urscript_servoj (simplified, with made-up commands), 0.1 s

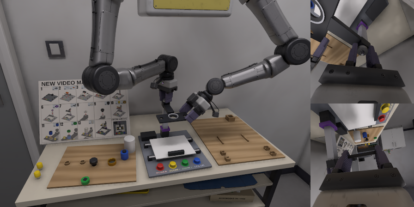R joints -29 38 -63 113 13 -26 -34, -21 -39 194, 1 71 -71, -100 3 1, 63. L joints -17 15 -62 119 -9 -97 0, 99 18 230, 1 0 -100, 88 48 1, 26. Torso joints 651. Base. Camera -713 288 584, 88 -24 -41, -25 -97 1
right: servoj([-0.5086, 0.6574, -1.1037, 1.9646, 0.2327, -0.4591, -0.5891])
right: rq_move(85)
left: servoj([-0.3023, 0.2704, -1.0750, 2.0765, -0.1502, -1.6878, 0.0022])
left: rq_move(185)
set_torso([0.651])
set_base([0.000, 0.000, 0.0000])

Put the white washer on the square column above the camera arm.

right: servoj([-0.5130, 0.6587, -1.1009, 1.9643, 0.2270, -0.4467, -0.5909])
right: rq_move(101)
left: rq_move(152)
set_base([0.000, 0.000, -0.0002])
